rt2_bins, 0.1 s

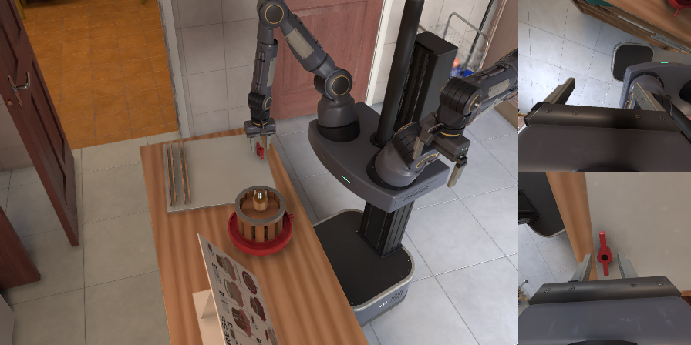R 302 -303 44, 0 0 -100, 95 -32 0, 47. L 180 359 405, 0 0 -100, 0 -100 0, 110. Base. Camera 1014 874 1233, -37 -62 -69, -85 52 0

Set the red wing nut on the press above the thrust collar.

0 128 128 124 128 128 128 146 128 128 128 128 128 128 0 128 128 128
